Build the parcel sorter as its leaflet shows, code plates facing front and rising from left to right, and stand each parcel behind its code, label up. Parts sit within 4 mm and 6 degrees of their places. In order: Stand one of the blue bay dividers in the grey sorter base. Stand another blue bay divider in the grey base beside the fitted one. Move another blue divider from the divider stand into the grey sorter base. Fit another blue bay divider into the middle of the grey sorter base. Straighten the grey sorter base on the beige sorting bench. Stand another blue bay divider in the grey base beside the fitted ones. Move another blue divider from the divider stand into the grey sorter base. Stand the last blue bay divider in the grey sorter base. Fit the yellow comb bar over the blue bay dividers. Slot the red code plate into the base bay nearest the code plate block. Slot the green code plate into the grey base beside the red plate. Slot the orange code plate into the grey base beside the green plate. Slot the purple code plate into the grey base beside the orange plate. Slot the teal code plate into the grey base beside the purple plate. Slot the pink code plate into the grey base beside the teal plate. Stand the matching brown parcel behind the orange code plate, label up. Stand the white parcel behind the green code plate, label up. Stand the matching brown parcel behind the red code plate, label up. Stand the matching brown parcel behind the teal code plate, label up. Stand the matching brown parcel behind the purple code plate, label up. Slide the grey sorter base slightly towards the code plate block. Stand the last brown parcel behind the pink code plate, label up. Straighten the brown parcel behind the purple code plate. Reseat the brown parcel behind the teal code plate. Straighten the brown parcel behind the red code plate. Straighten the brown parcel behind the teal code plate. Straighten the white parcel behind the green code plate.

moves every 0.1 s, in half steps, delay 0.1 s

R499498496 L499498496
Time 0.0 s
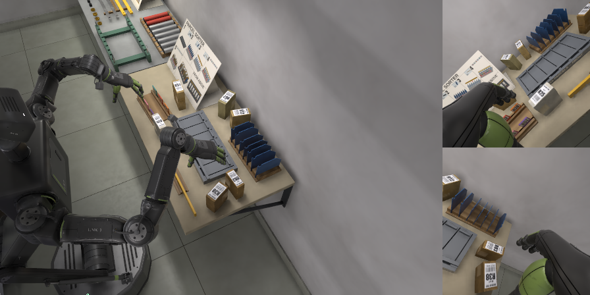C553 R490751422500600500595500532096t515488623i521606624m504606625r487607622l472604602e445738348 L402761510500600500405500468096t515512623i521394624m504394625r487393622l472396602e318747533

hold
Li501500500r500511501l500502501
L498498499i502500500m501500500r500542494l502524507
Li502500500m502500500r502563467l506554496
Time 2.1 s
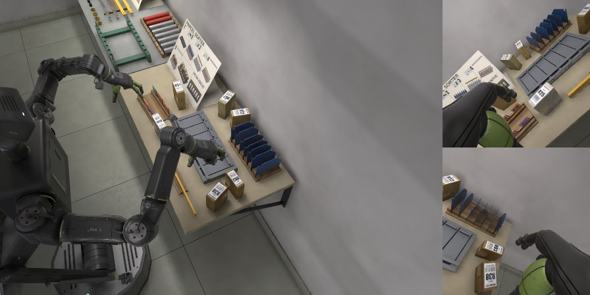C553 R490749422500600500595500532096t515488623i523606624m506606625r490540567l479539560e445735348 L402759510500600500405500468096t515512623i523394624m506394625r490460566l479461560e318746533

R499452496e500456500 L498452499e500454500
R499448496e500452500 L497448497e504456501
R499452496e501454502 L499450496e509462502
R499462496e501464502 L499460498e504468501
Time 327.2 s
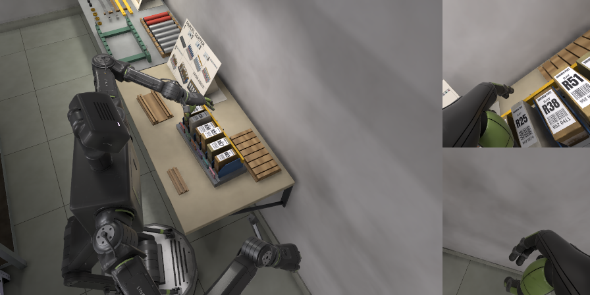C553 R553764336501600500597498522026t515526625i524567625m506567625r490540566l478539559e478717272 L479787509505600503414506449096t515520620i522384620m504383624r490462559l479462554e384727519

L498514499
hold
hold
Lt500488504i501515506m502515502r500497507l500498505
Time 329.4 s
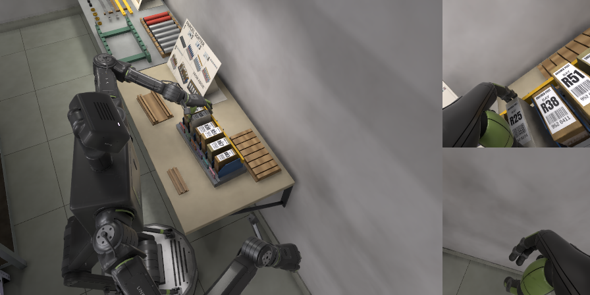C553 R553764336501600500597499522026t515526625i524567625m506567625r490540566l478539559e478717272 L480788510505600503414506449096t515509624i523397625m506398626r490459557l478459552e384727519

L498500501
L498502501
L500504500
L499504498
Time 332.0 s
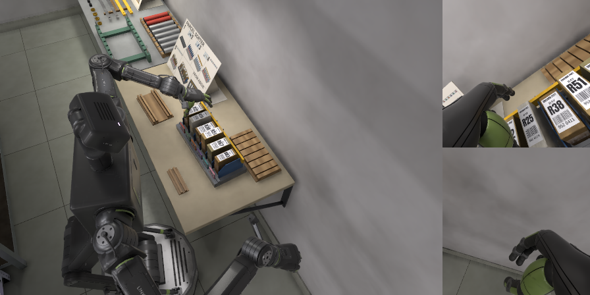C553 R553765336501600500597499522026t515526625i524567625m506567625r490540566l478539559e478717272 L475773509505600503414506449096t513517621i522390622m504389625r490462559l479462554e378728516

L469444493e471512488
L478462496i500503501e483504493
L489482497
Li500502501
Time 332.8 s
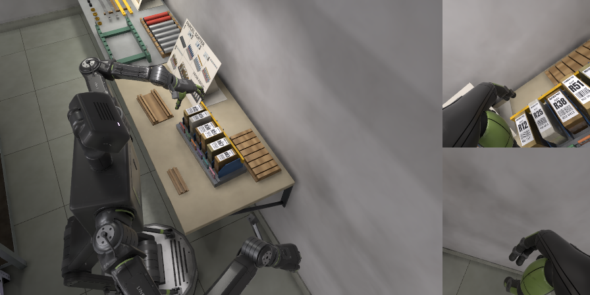C553 R553764336501600500597498522026t515526625i524567625m506567625r490540566l478539559e478717272 L470765508505600503414506449096t513517621i521394624m504389625r490462559l479462554e373729514

Li500496499
Li500499500
Li500499500
Li500498499
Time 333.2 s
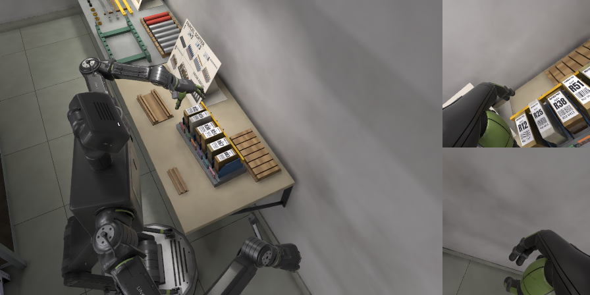C553 R553764336501600500597498522026t515526625i524567625m506567625r490540566l478539559e478717272 L470765508505600503414506449096t513517621i522391623m504389625r490462559l479462554e373729514

hold
hold
hold
hold
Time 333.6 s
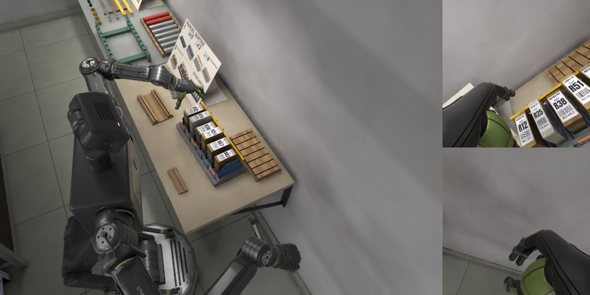C553 R553764336501600500597498522026t515526625i524567625m506567625r490540566l478539559e478717272 L470765508505600503414506449096t513517621i521391623m504389625r490462559l479462554e373729514

hold
hold
hold
hold
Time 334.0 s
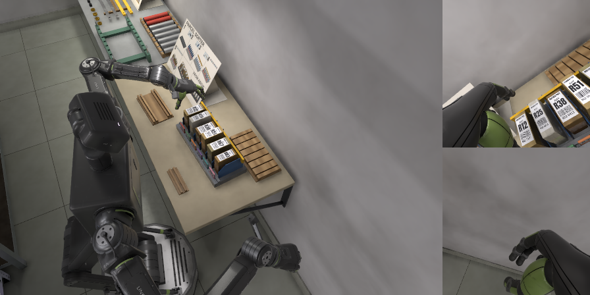C553 R553764336501600500597498522026t515526625i524567625m506567625r490540566l478539559e478717272 L470765508505600503414506449096t513517621i521391623m504389625r490462559l479462554e373729514

done
